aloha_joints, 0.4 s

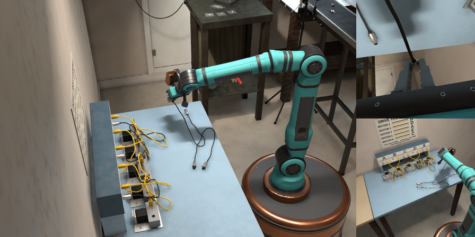R joints 17 -7 109 -36 56 76, 616 -284 142, 24 -59 -77, 96 24 12, 16. Base. Camera 1071 1379 1283, -22 -77 -59, -95 31 -4
[0.296, -0.116, 1.895, -0.630, 0.980, 1.332, 0.15, 0.000, 0.000, 0.000]

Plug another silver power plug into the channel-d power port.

[0.211, -0.083, 1.752, -0.389, 0.882, 0.829, 0.00, 0.000, 0.000, 0.000]
